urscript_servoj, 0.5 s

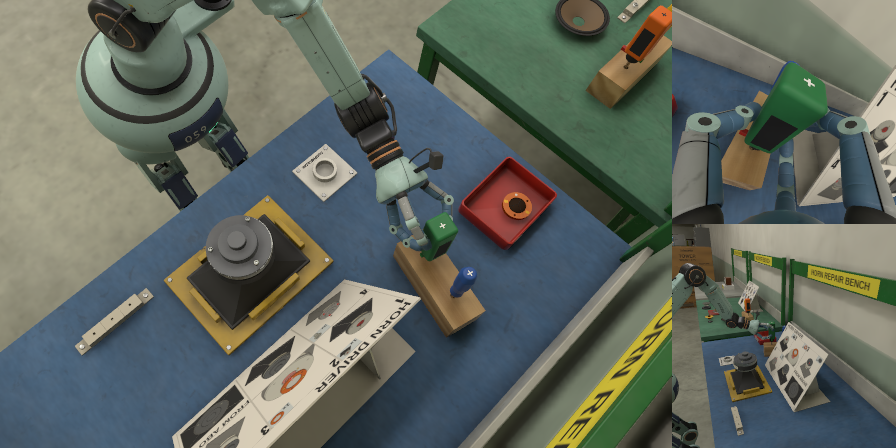R joints -18 31 112 -135 49 -113, 643 81 1017, 91 -25 -34, -26 -96 0, 42, tips 0 -37 146, 20 16 143, -20 15 143. Torso joints 273. Base. Camera 769 -290 1909, -27 29 -92, 71 70 1
servoj([-0.3154, 0.5436, 1.9600, -2.3601, 0.8510, -1.9764])
rq_move(180)
set_thumb([0.000, -0.037, 0.146])
set_index([0.020, 0.016, 0.143])
set_middle([-0.020, 0.015, 0.143])
set_torso([0.273])
set_base([0.000, 0.000, 0.0000])

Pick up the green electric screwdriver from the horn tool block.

servoj([-0.3173, 0.5076, 1.9638, -2.3374, 0.8296, -2.0079])
rq_move(207)
set_thumb([0.000, -0.013, 0.138])
set_index([0.007, -0.002, 0.136])
set_middle([-0.007, -0.002, 0.136])
